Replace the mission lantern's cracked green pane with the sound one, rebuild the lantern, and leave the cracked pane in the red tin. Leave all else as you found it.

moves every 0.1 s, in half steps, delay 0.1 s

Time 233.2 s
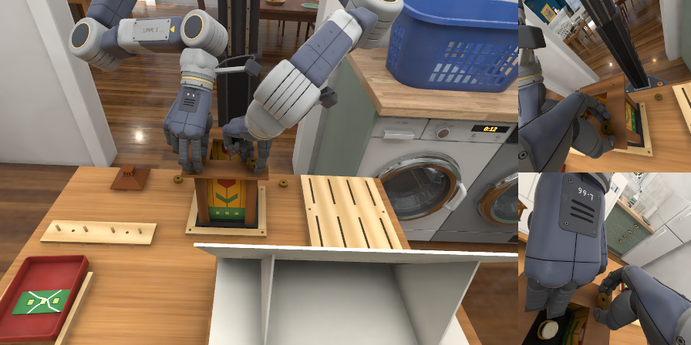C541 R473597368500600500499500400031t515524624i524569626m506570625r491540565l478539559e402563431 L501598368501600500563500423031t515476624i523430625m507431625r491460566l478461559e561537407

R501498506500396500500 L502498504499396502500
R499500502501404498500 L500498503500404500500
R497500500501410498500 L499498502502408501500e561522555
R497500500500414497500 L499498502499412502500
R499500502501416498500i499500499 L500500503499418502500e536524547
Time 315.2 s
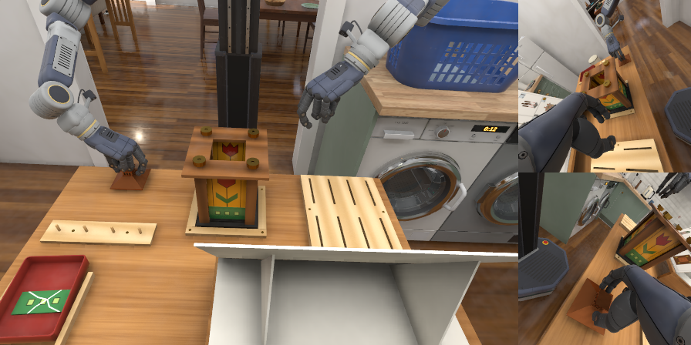C541 R417638403500600500600500499040t515519624i524574625m506574625r490540566l479539559e375557468 L537590399500600500594500534031t515476624i524430625m506430625r490459566l478461560e608539468

Rt500504500i500495500m500495500
Rt500504500i500494500m500495500
Rt500504500i500494500m500495500
Rt500504500i500494500m500495500
Rt500505500i500499500m500495500
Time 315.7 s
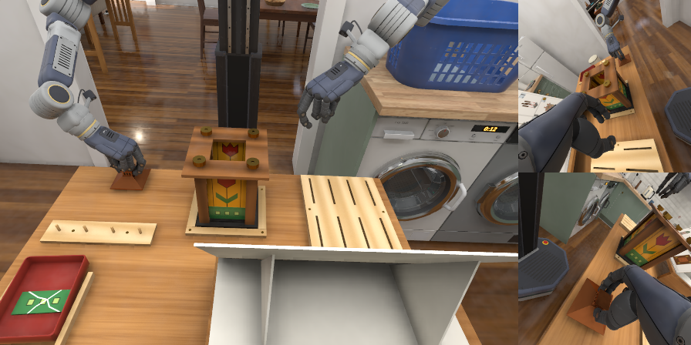C541 R417638403500600500600500499026t515525624i524565626m506566625r490540566l479539559e375557468 L537590399500600500594500534031t515476624i524430625m506430625r490459566l478461560e608539468

Rt499500500m500495500
Rt500505499i499495499m500498499
Rt501513496i499491497m500495497r500500498l500500498
Rt502522494i498488497m500492496r500500497l501500497
Rt502522493i498489496m499490496
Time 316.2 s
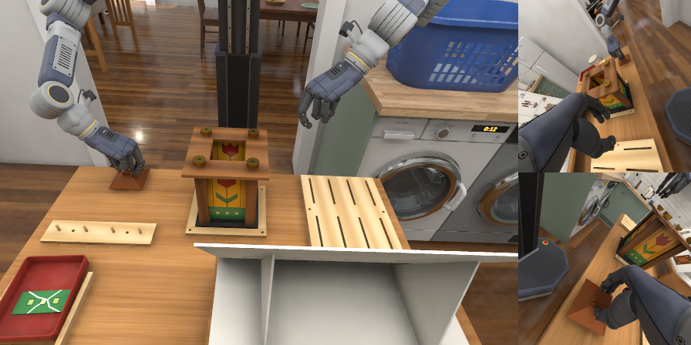C541 R417638403500600500600500499022t515527624i524563625m507564625r490540564l479539558e375557468 L537590399500600500594500534031t515476624i524430625m506430625r490459566l478461560e608539468

Rm499490496r500500497l501501497
Ri498488496r500500497
Rl500500498
Rr500500497l500500498
R500494503
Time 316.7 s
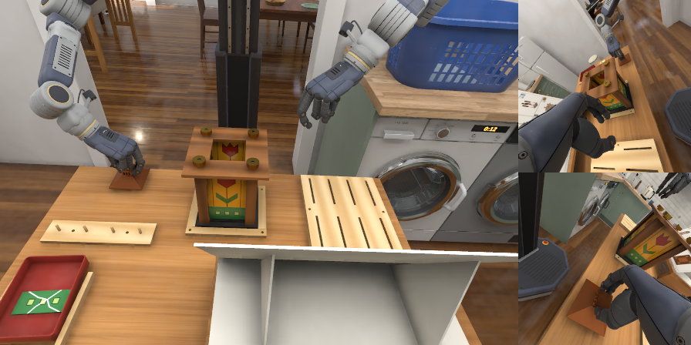C541 R417638403500600500600500500021t515528624i524563625m506564625r490540560l479540554e375557468 L537590399500600500594500534031t515476624i524430625m506430625r490459566l478461560e608539468

R502474501r500501497l500501498
R506448499
R508420499
R513402500r499501499l500501499e473460501
R514394498e471456495
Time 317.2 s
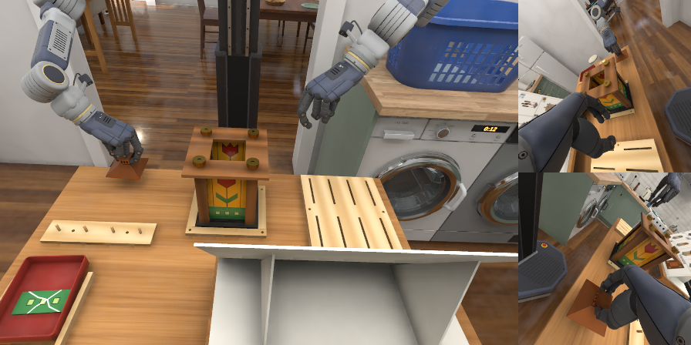C541 R419621402500600500600500500021t515528624i524563625m506564625r490541557l478541552e370550469 L537590399500600500594500534031t515476624i524430625m506430625r490459566l478461560e608539468

R515394497e475458493
R515396497r500501499e480460489
R519400495e483460483
R531412494501498498500e489468473
R542426490e493474464
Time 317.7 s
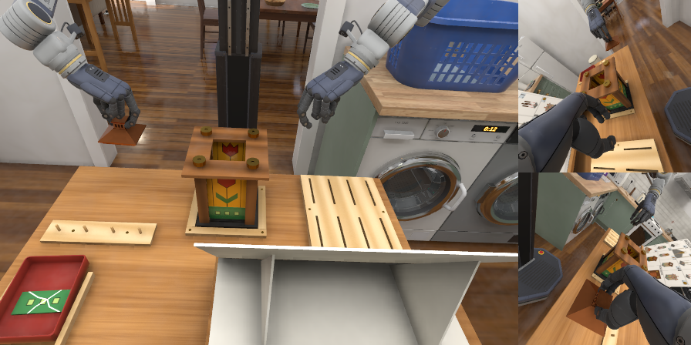C541 R425594401500600500600500500021t515528624i524563625m506564625r490542556l478542551e365539466 L537590399500600500594500534031t515476624i524430625m506430625r490459566l478461560e608539468

R555442485e499480453
R569456481e505484443
R583472477e515490427
R591484473e523496421
R597492472e534500417
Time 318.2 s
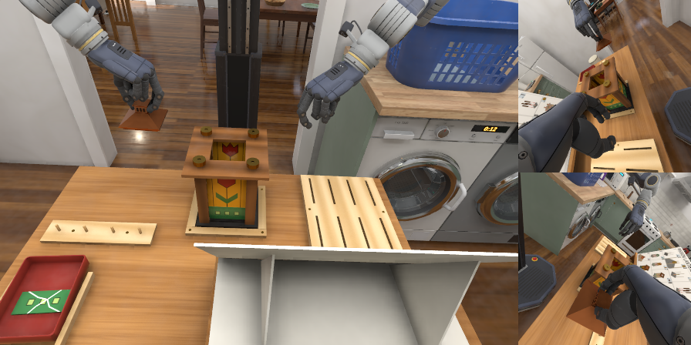C541 R445583395500600501600500501021t515528624i524563625m506564625r490542556l478542551e368535448 L537590399500600500594500534031t515476624i524430625m506430625r490459566l478461560e608539468

R599494472e545500413 L500498503
R602496472e552500413
R602496472e556496417
R602496472e564494421
R598498474e568494429
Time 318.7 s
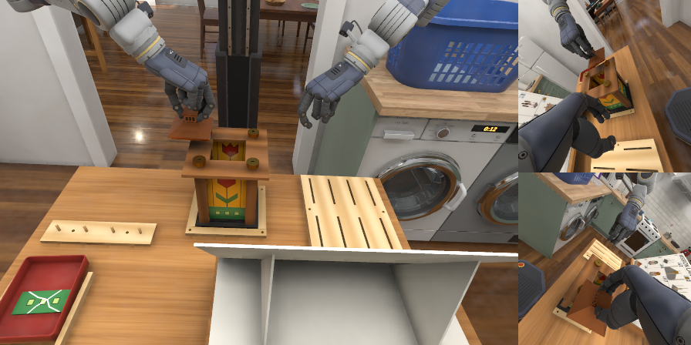C541 R473582386500600501600500501021t515528624i524563625m506564625r490542556l478542551e383534424 L537590399500600500594500534031t515476624i524430625m506430625r490459566l478461560e608539468

R579504479e558498447
R555512483e546504465
R529524490e527514486
R508530499e511516499
R499520502
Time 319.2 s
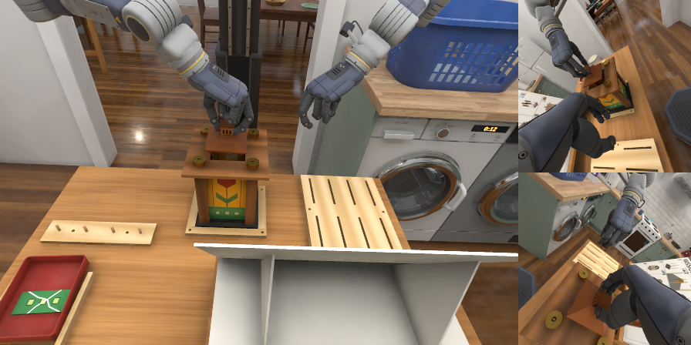C541 R487587382500600501600500500021t515528624i524563625m506564625r490542556l478542551e393536416 L537590399500600500594500534031t515476624i524430625m506430625r490459566l478461560e608539468

hold
hold
hold
R500500503500500497500
R500504503499500494500
R497506503501500493500
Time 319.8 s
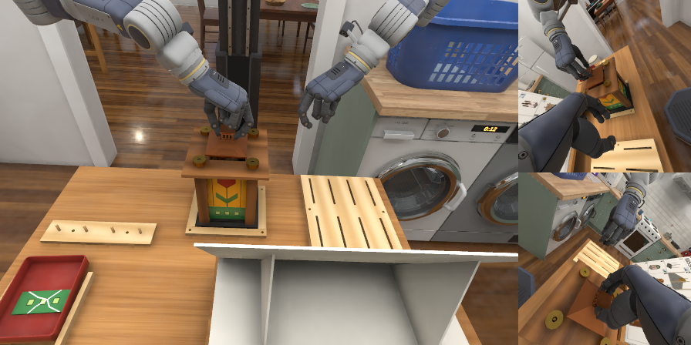C541 R488589382502600500600498500021t515528624i524563625m506564625r490542556l478542551e393538417 L537590399500600500594500534031t515476624i524430625m506430625r490459566l478461560e608539468

R496508502
R499510502
R500512503501500498500
hold
R497502503
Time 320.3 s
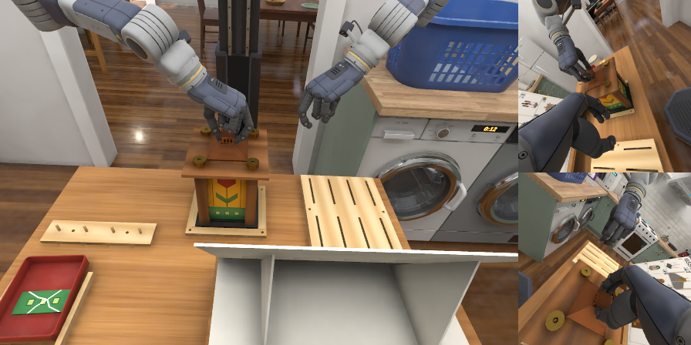C541 R488592382505600501600495500021t515528624i524563625m506564625r490542556l478542551e393540418 L537590399500600500594500534031t515476624i524430625m506430625r490459566l478461560e608539468

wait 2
Rt501515496i499491497m500492497
Rt500505499i500497499m500497499
Rt500499500i500501500m500501500
Rt500498500i500502500m500502500
Rt500497500i500503500m500503500
Rt500496500i500504500m500504500
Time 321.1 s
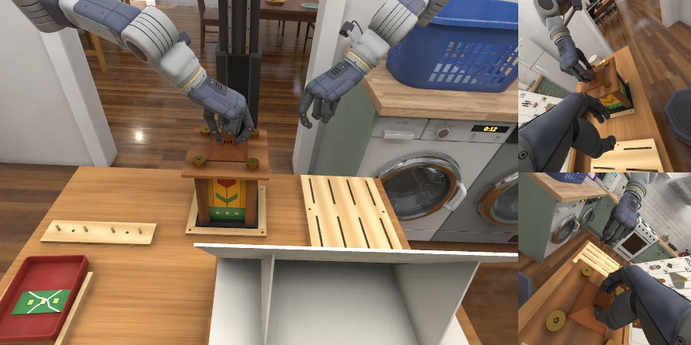C541 R487592382505600501600495500026t515525624i524566626m506566625r490542556l478542551e393540418 L537590399500600500594500534031t515476624i524430625m506430625r490459566l478461560e608539468

Rt500489500i500513500m500512500r500500503l500499502
Ri500512500m500512500r500499504l501498506
Rr500498507
Rl500499502
Rr500499505l500500502
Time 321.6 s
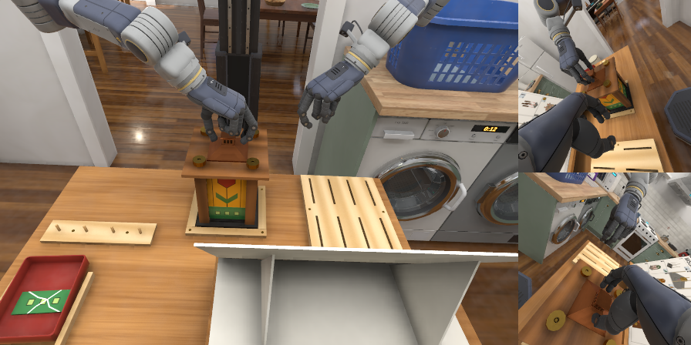C541 R487592382505600501600495500050t515514624i524579626m506579625r490540563l479539557e393540418 L537590399500600500594500534031t515476624i524430625m506430625r490459566l478461560e608539468

Rr500500502
R499496502r500500502
R499476502l500500502
R495456503500502500500
R480448509499504502500e478470502
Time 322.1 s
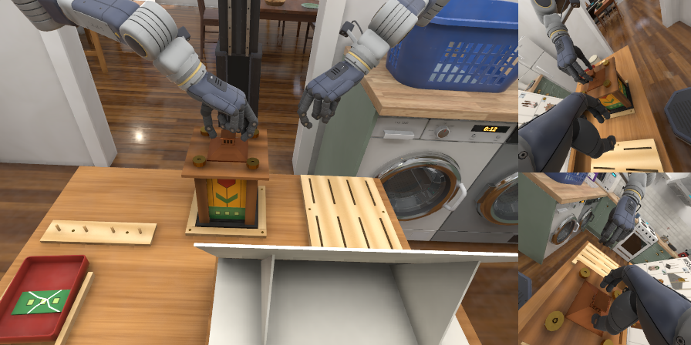C541 R487587382505600501600495500050t515514624i524579626m506579625r490540566l478539559e392538418 L537590399500600500594500534031t515476624i524430625m506430625r490459566l478461560e608539468

R459448516499508502500e462470516
R433464526499514502500e443484542
R414482533500516503500e433494564
R406490534500518503500e433496577
R406492534502518501500e438496584
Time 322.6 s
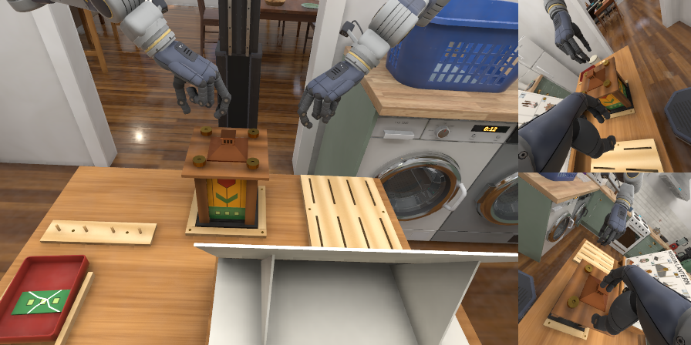C541 R468579388503600500599497487050t515514624i524579626m506579625r490540566l478539560e376534432 L537590399500600500594500534031t515476624i524430625m506430625r490459566l478461560e608539468

R407492536500518503500e444494589
R408492534500518503500e453492590
R411492531500518503500
R417492530502516504500
R436492525502512504500
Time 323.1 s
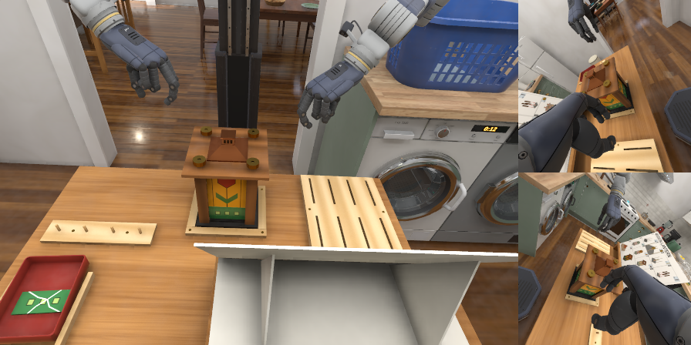C541 R443577397501600500595499470050t515514624i524579626m506579625r490540566l478539560e364533458 L537590399500600500594500534031t515476624i524430625m506430625r490459566l478461560e608539468

R455494518500508503500
R477498510
R495500503500502500500
hold
hold
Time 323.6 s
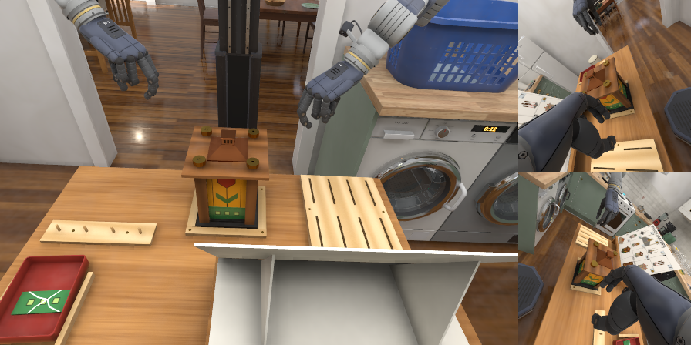C541 R437576399500600500594500465050t515514624i524579626m506579625r490540566l478539560e363533465 L537590399500600500594500534031t515476624i524430625m506430625r490459566l478461560e608539468

hold
hold
hold
hold
hold
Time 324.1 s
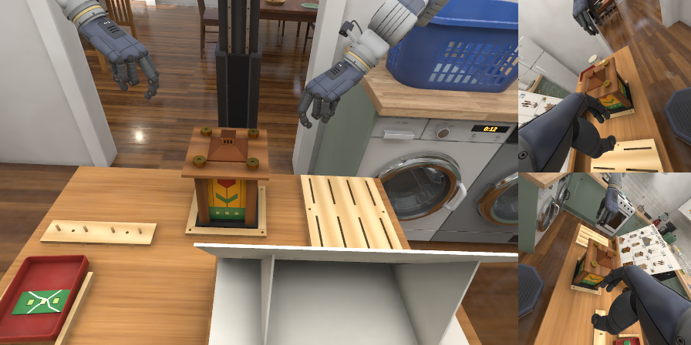C541 R437576399500600500594500466050t515514624i524579626m506579625r490540566l478539560e363533465 L537590399500600500594500534031t515476624i524430625m506430625r490459566l478461560e608539468

hold
hold
hold
hold
hold
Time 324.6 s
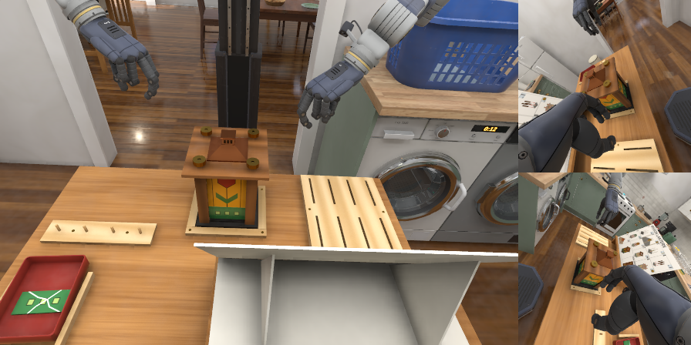C541 R437576399500600500594500466050t515514624i524579626m506579625r490540566l478539560e363533465 L537590399500600500594500534031t515476624i524430625m506430625r490459566l478461560e608539468

done
